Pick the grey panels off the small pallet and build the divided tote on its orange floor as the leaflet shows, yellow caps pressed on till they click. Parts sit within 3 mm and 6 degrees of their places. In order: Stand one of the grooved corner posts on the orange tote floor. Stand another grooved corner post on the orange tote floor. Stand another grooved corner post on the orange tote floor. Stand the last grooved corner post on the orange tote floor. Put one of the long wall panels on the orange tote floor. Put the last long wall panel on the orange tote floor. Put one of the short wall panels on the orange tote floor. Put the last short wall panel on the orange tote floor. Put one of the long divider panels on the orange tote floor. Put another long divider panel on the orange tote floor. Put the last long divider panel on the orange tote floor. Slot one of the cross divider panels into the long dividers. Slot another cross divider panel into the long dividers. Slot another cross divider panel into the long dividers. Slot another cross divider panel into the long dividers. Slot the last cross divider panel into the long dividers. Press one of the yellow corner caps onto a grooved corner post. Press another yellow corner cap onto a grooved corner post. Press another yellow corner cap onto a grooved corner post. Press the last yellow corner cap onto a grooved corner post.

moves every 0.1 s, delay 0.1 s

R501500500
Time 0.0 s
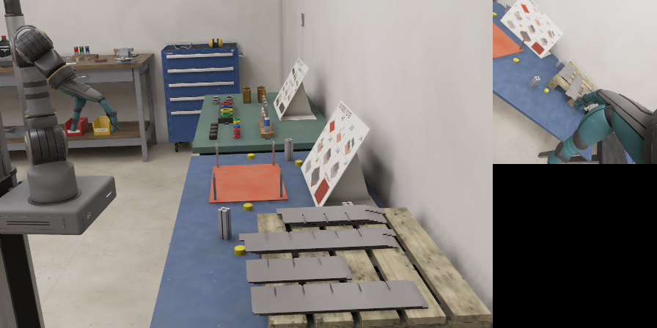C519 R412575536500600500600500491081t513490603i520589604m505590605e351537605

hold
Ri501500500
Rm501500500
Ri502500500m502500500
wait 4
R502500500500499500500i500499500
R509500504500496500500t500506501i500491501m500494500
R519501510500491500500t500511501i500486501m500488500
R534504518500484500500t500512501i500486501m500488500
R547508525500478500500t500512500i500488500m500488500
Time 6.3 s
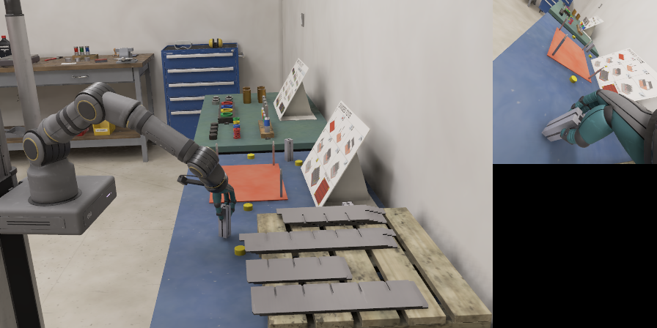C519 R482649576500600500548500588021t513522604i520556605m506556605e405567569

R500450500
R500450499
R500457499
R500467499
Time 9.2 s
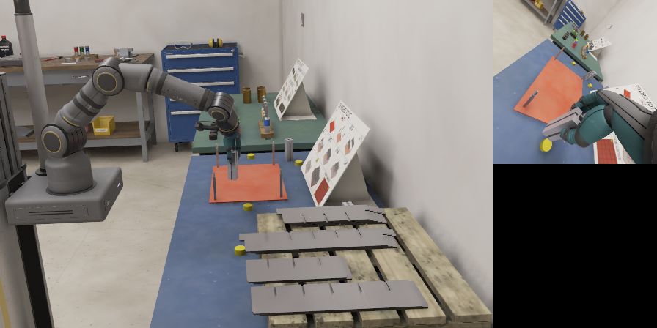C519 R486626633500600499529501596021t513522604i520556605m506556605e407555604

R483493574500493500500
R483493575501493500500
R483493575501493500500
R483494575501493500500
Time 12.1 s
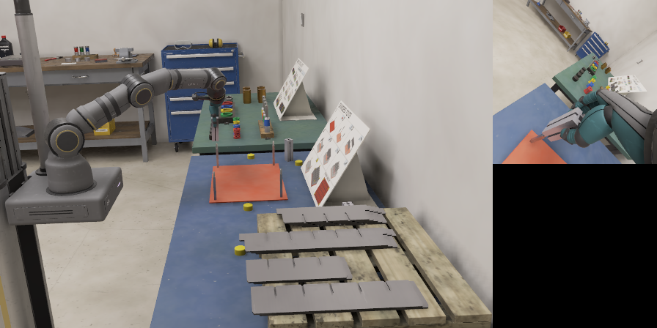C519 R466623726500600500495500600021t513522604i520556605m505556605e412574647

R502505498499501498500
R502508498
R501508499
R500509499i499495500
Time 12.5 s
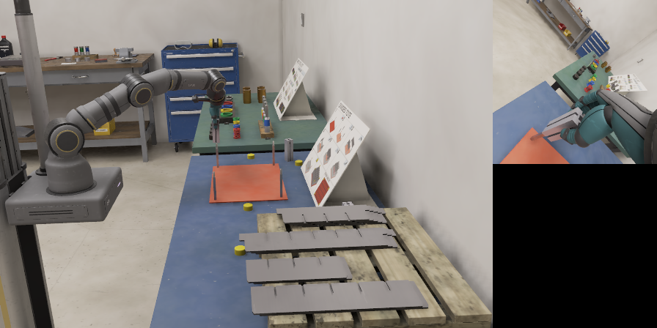C519 R466625726501600499496501600021t513522604i520556605m505556605e412574647

R500511499
R500513499
R500515499
R500515498
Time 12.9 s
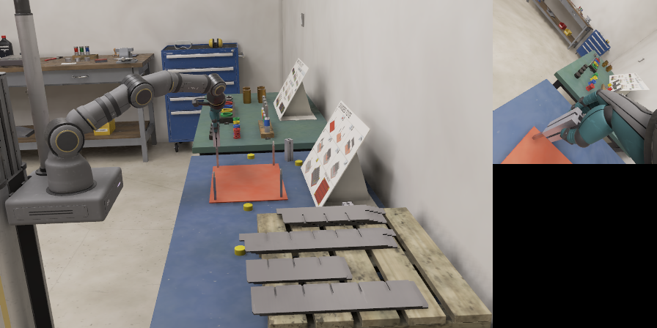C519 R466629726502600499496501600021t513522604i520556606m505556605e413574647

R500514498
R500509498
hold
hold
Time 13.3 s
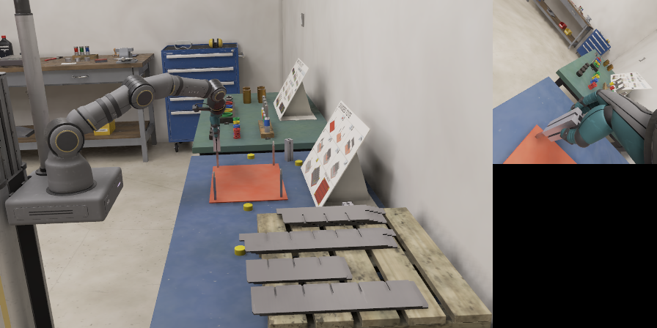C519 R466633726502600499496501600021t513522604i520556606m505556605e413575647

hold
R500499499
hold
R500504499
R500512499
R500522499
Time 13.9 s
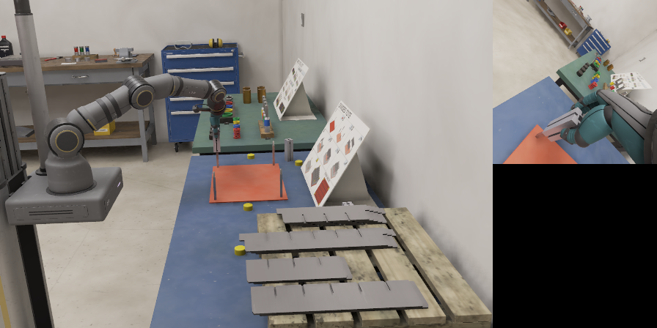C519 R466634726502600499496501600021t513522604i520556606m505556605e413576647

R500530499
R500534499
R500533499
R500529499
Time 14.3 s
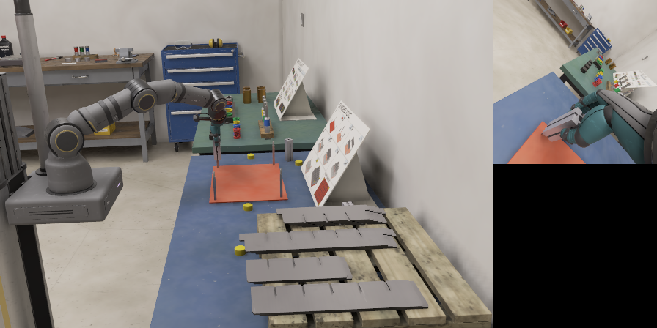C519 R466643726501600499496501600021t513522604i520556606m505556605e415578647

R500520499
R500512499t500506499i500497499m500496499
Rt501500500i500499500m500499500
Rt500499500i500501500m500501500
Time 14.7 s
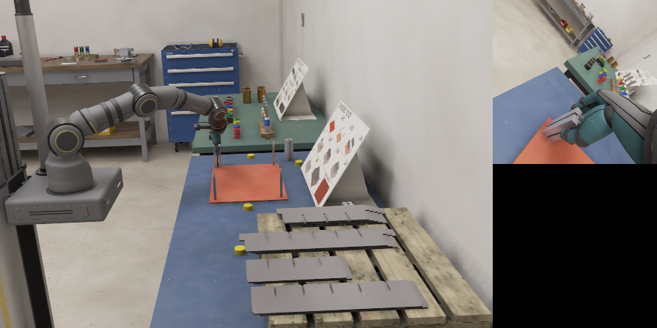C519 R466650726502600499496501600022t513521604i520556606m505556605e416582647

Rt500499500i500502500m500502500
Rt500498500i500503500m500503500
R500500499t500498500i500503500m500503500
Rt500492500i500509500m500508500
Rm500508500
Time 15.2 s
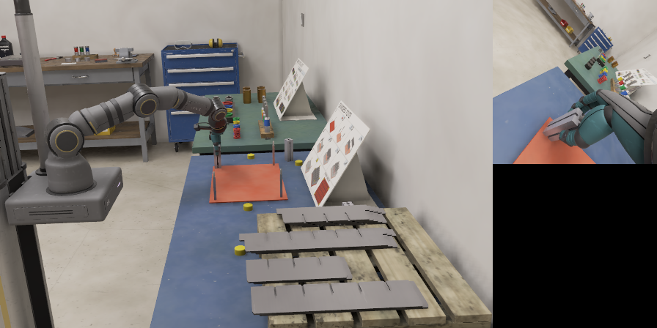C519 R466651726502600499496501600028t513518605i520559606m505559606e416582647

hold
Rt500498500
hold
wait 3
R500489499
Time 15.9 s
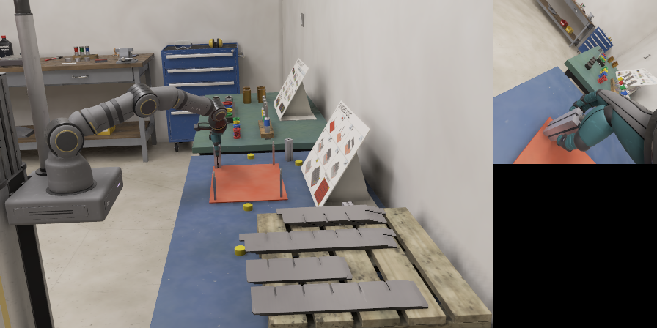C519 R466651726502600499496501600042t513512605i520567606m505567606e416582647

R499477499t500498500i500502500m500502500
R494460498
R489448498
R481439498
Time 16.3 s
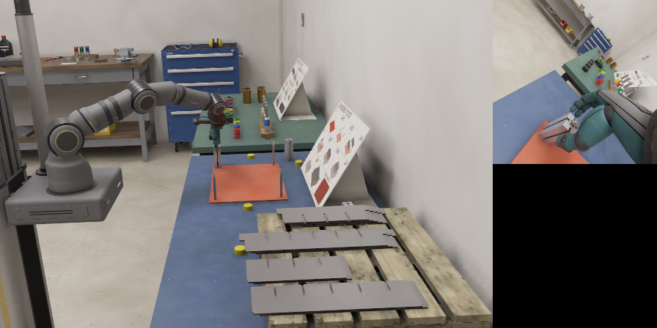C519 R466643726502600499496501600045t513511605i520568606m505568606e415579647

R474436498
R469434498
R467435497
R468436497
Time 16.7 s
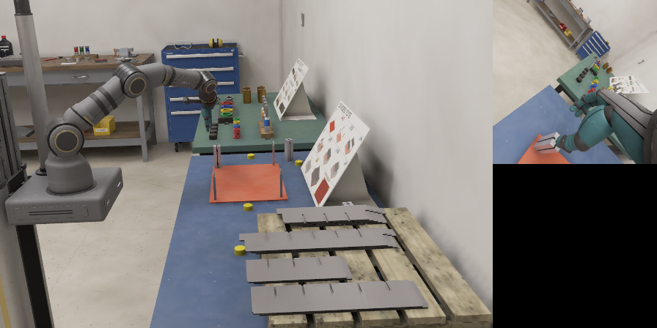C519 R457623726502600499496501600046t513510605i520568606m505569606e409566643

R471440497
R476451498
R482464498
R489479498
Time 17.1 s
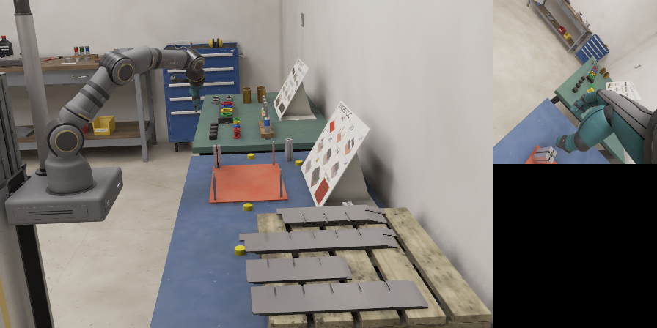C519 R448604725502600499496501600046t513510605i520568606m505569606e401555640

hold
hold
R500498499
hold
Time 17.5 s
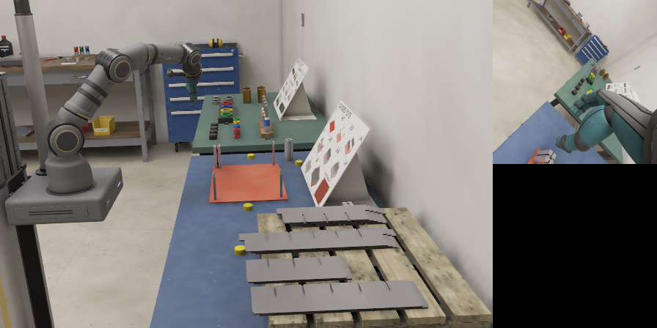C519 R446601725502600499496501600046t513510605i520568606m505569606e399553639

hold
B502502500
B508506500
B516512500
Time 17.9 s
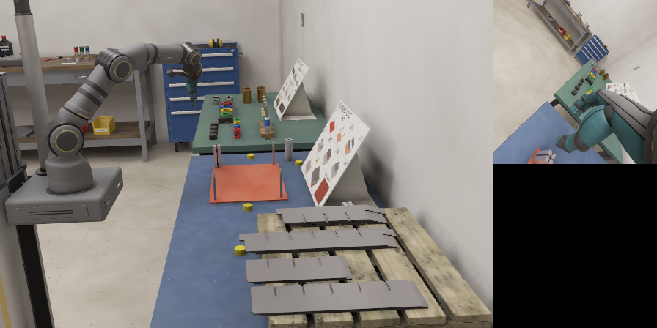C519 R446600726502600499496501600046t513510605i520568606m505569606e399553640

B525518500
B533525500
B540530500
B545534500
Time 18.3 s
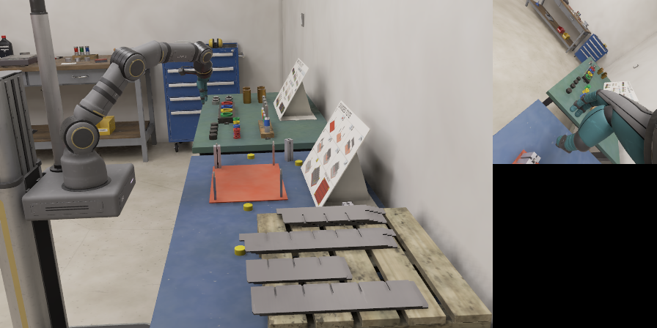C519 R457600734502600499496501600046t513510605i520568606m505569606e409553647

B550537500
B554540500
B556542500
B556542500
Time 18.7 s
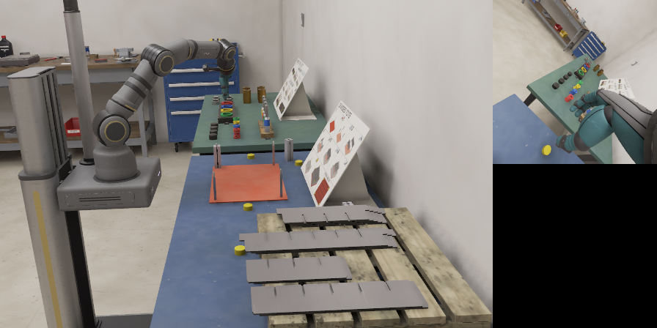C519 R478600752502600499496501600046t513510605i520568606m505569606e428553663

B555541500
B552540500
B548537500
B543533500
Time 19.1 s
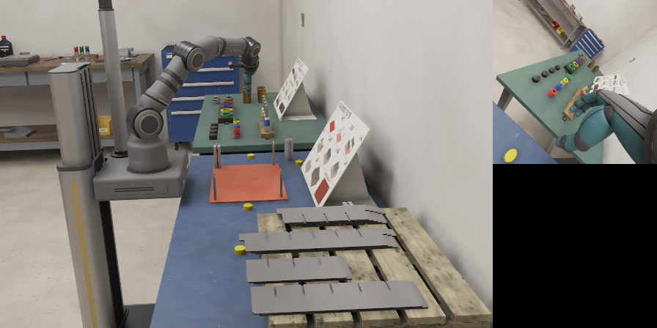C519 R500601770502600499496501600046t513510605i520568606m505569606e451553682

B537528500
B530522500
B522516500
B513510500
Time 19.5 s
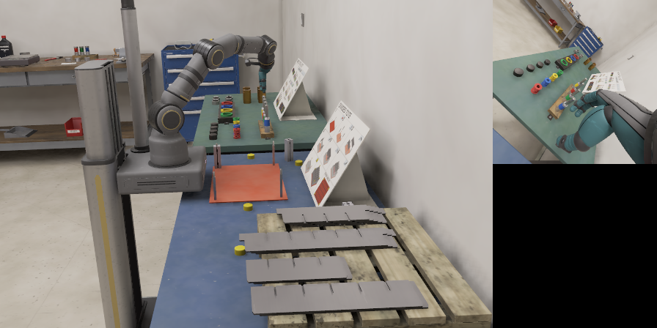C519 R514601782501600499496501600046t513510605i520568606m505569606e466553695

hold
hold
hold
hold
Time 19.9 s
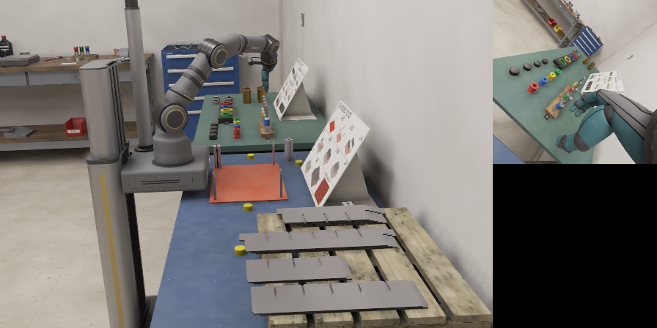C519 R516600783502600499496501600046t513510605i520568606m505569606e469553697

hold
hold
hold
R505500491
R511502481
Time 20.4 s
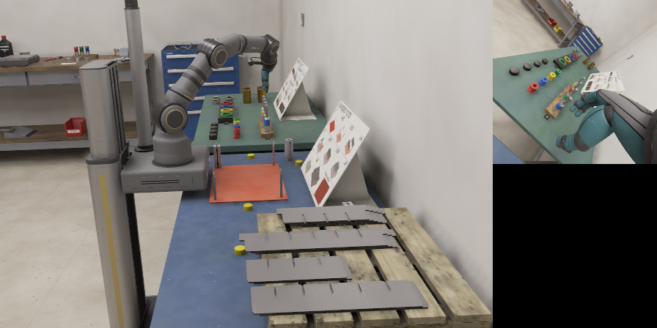C519 R516601783502600499496501600046t513510605i520568606m505569606e469553697

R520509467
R527517457
R531529451501500501500
R533539448
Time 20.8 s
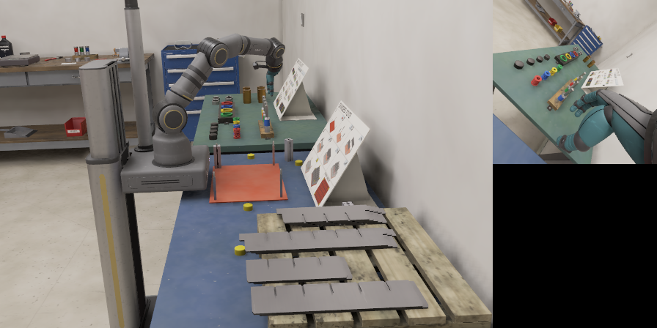C519 R522604773502600499496501600046t513510605i520568606m505569606e470552693

R531548450
R529553453500500501500
R526554458
R523551463
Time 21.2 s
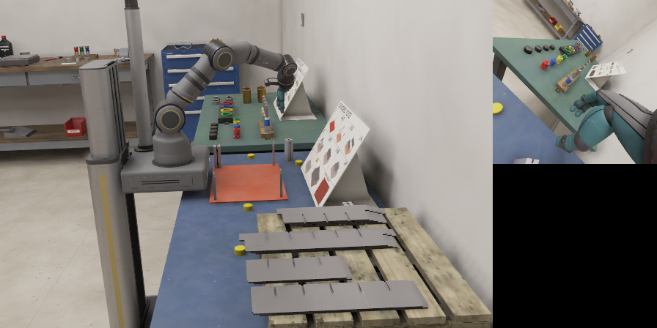C519 R533622756500600500496500600046t513510605i520568606m505569606e477555684

R517542471
R512531479
R507517488
R503508494
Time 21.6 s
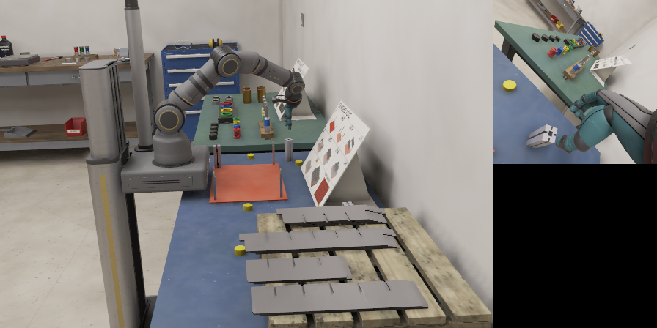C519 R538633749500600500496500600046t513510605i520568606m505569606e481558682

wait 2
R500499499
hold
R500500499500497500500
R500503499500493500500
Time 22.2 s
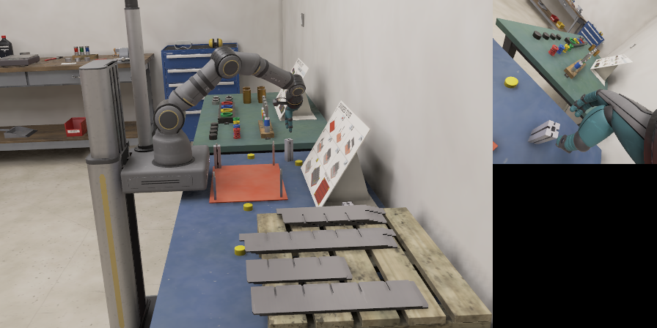C519 R538634748500600500496500600046t513510605i520568606m505569606e482559681

R499507498500488500500
R498511498500482501500
R498514497500478501500
R498516497501476500500
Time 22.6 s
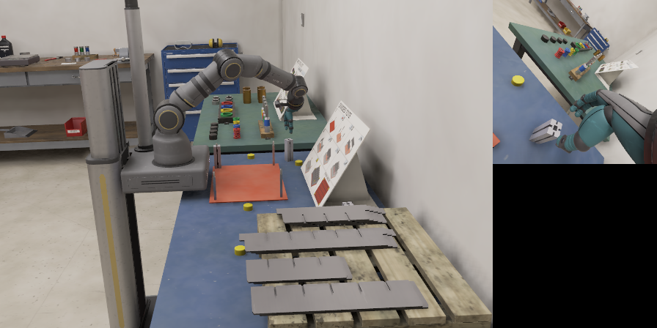C519 R538637747500600500482500598046t513510605i520568606m505569606e485564682

R498517497501478500500
R498520498500484500500
R499523499
R499525499500496500500
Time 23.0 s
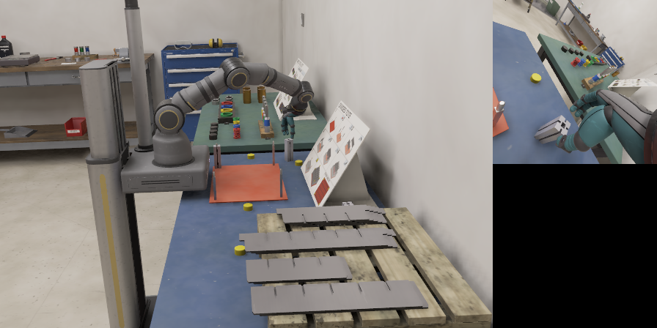C519 R537642747500600500460500592046t513510605i520568606m505569606e489571683

R500524500
R500522499
R500516499
R500510499
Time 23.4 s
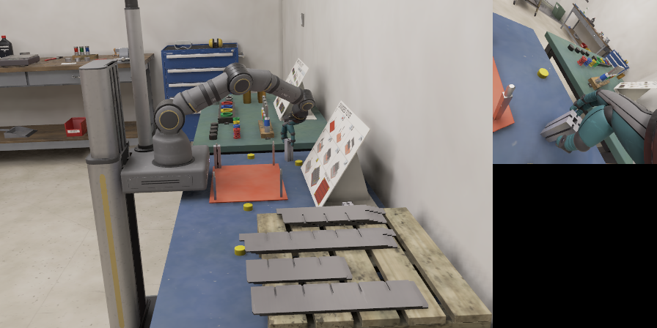C519 R537650747500600500458500591046t513510605i520568606m505569606e491574684

hold
hold
Rt500506500i500494500m500494500
Rt500512500i500489500m500488500
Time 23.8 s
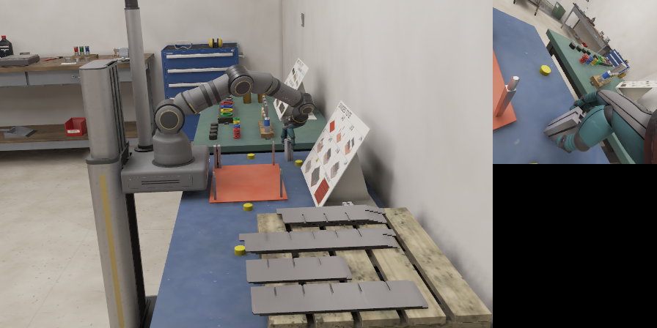C519 R537652747500600500458500591046t513510605i520568606m505569606e491575684

Rt500512500i500487500m500487500
Rt500511500i500493500m500494500
Rt500504500i500494500m500494500
Rt500502499i499497499m500497499
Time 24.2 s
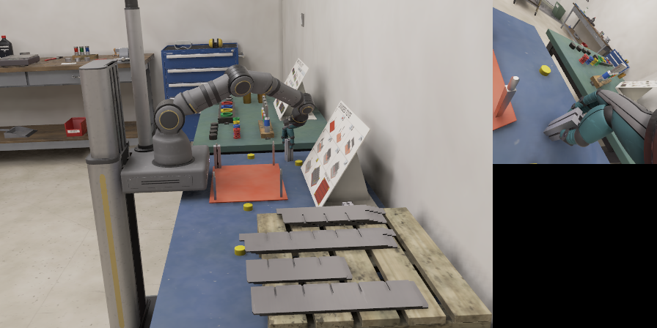C519 R537652747500600500458500591024t513521605i520557606m505557606e491575684

Rt500506498i499494498m500495498
Rt501513496i499493498m500494497
Rt501514496
Rt501515496i499493498m499493498
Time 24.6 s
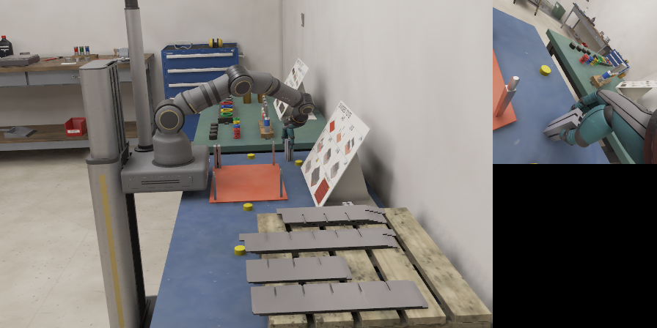C519 R537652747500600500458500591021t513521604i520555605m506555605e491575684

Ri499492498
hold
hold
R500489500
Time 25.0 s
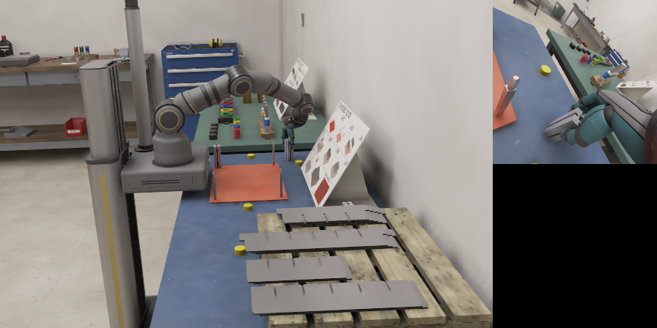C519 R537652747500600500458500591021t513522604i520555606m505555606e491575684

R500479500
R500464499
R499454499
R500447499
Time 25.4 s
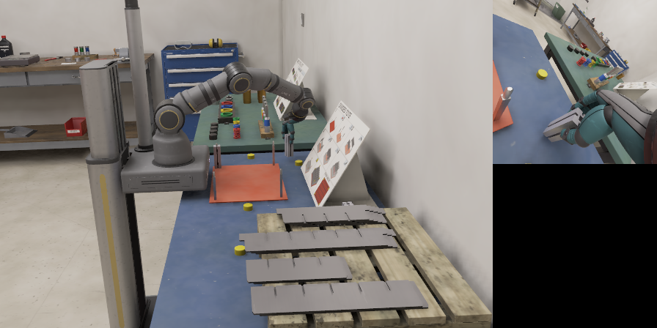C519 R537645747500600500458500591021t513522604i520555606m505555606e490573684

R499443499
R498439497500503500500
R495435493500507500500
R487434484500511500500
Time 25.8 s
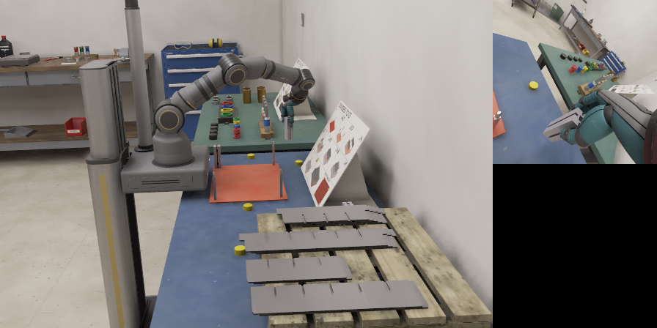C519 R537627747500600500459500591021t513522604i520555606m505555606e486566683

R479439475500515501500
R469460464500518501500
R463486457500519501500
R465515460500519500500
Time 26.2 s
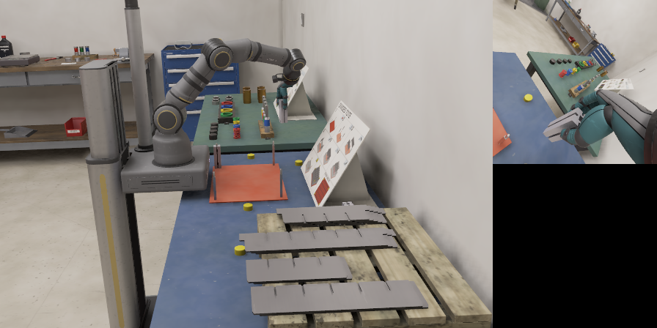C519 R530609739500600501475499597021t513522604i520555606m505555606e475552677

R473534468499516500500
R484539480499512501500
R492532489499508501500
R497520495
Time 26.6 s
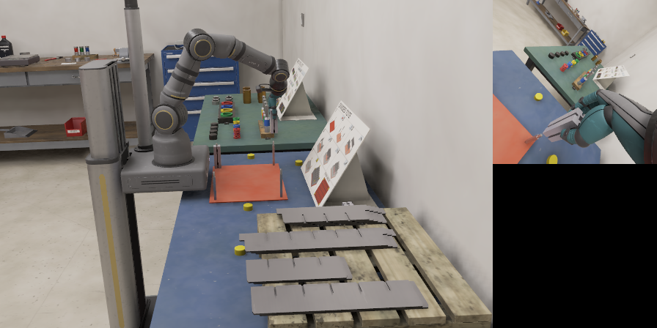C519 R522619729500600500492500600021t513522604i520555606m505555606e461543672

R499509497500502500500
hold
R500500499
hold
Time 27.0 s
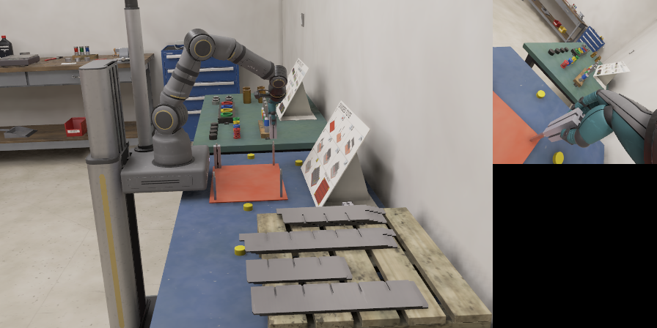C519 R521623728500600500495500600021t513522604i520555606m505555606e462543671

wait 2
R500503500499501500500
R500507500
R500509501
R500510500
R500510500
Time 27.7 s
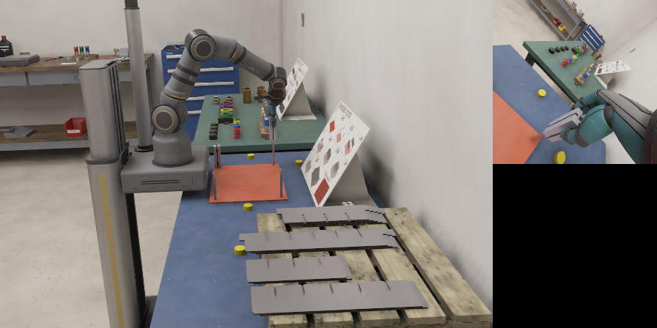C519 R521625729500600499496501600021t513522604i520555606m505555606e462543672

R500511499
R500513500
R500515499
R500515499
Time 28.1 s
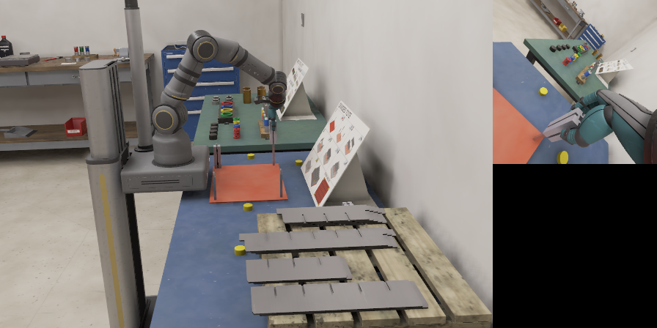C519 R521629729500600499496501600021t513522604i520555606m505555606e464545671

R500514499
R500509500
R500505500
hold
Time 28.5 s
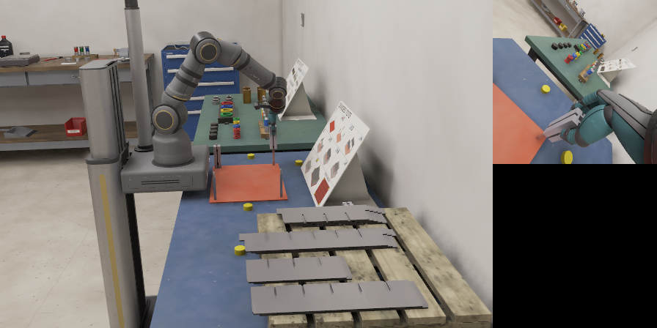C519 R521633729500600499496501600021t513522604i520555606m505555606e466546671

hold
hold
R500508499
R500517499
R500527499e513509502
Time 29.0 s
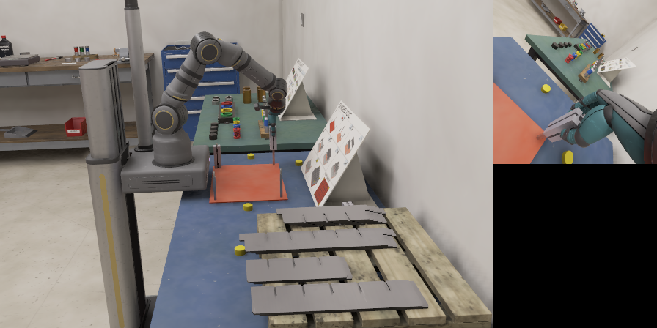C519 R521635729500600499496501600021t513522604i520555606m505555606e467546671

R500533499
R500534500
R500532499
R500524499
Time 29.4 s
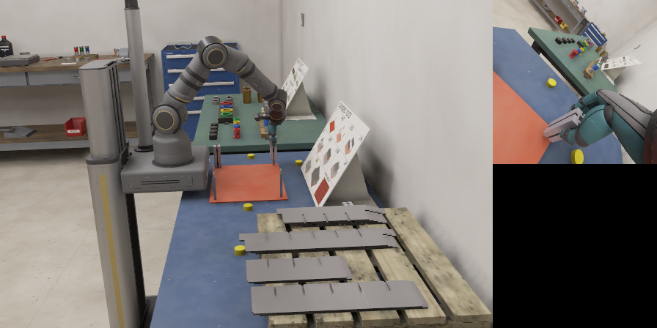C519 R521645729500600499496501600021t513522604i520555606m505555606e472549671

R500516499t501510498i499494499m500495498
R500508500t500503499i500498499m500498499
Rt500499500i500501500m500501500
Rt500499500
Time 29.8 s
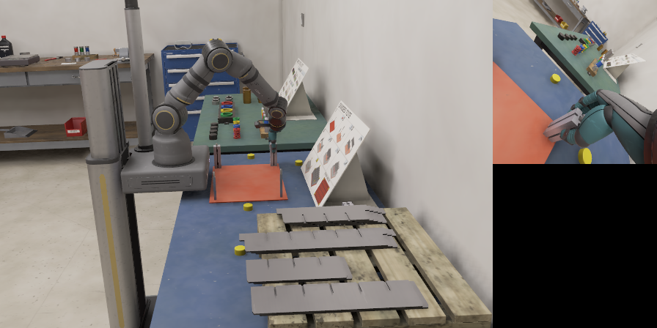C519 R521651729500600499496501600022t513521604i520555606m505556606e475552671

Rt500499500i500502500m500502500
Rt500498500i500503500m500503500
Rt500495500i500507500m500507500
Rt500490500i500510500m500509500
Rt500493500i500507500
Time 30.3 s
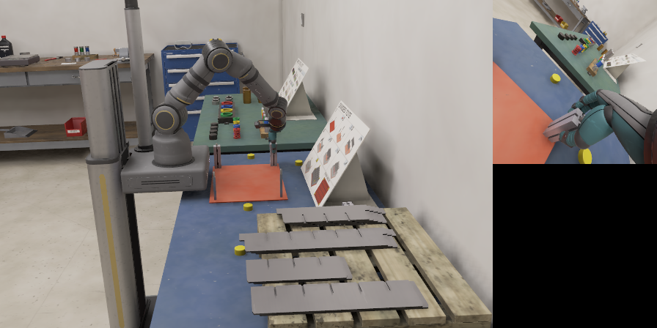C519 R521651729500600499496501600035t512515605i520563606m505563606e475552671

Rt500497500
R500500499
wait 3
R500490499
R501479500499501499500t500498500i500502500m500502500
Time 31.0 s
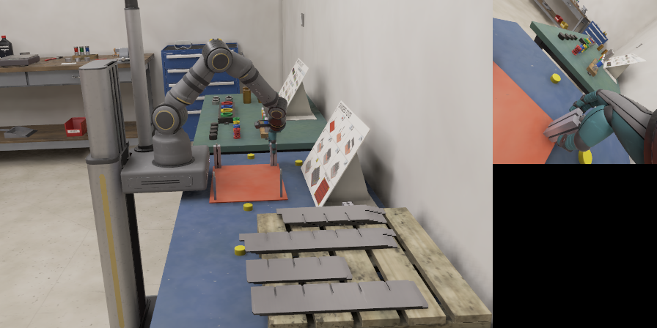C519 R521651729500600499496501600042t512512605i520566606m505567606e475552671

R502462500499504496500
R506450502498509492500
R517444505498516485500
R531444509496522480500
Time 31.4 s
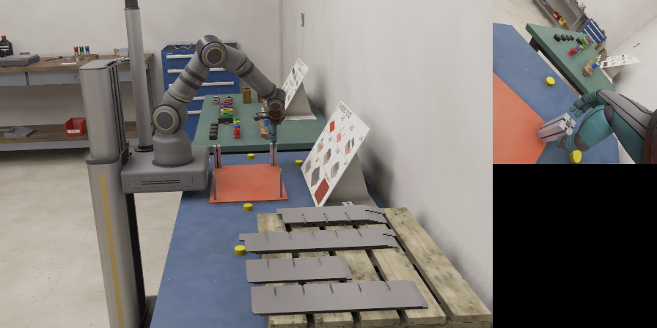C519 R522641729504600498500502600045t512510605i520568606m505568606e469547672

R546452514496524478500
R557461518497523478500
R565475520498520481500
R570489521498516484500
